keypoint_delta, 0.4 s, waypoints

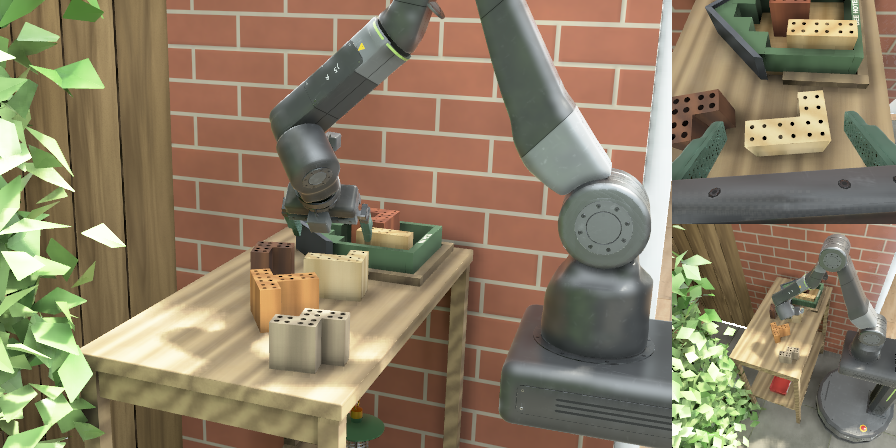R -1 402 1400, 16 68 71, 98 0 -22, 110. Base. Camera 525, 0 27 96, 100 -1 0

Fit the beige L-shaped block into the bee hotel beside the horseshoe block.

R505559521496499500505499498 B500500500
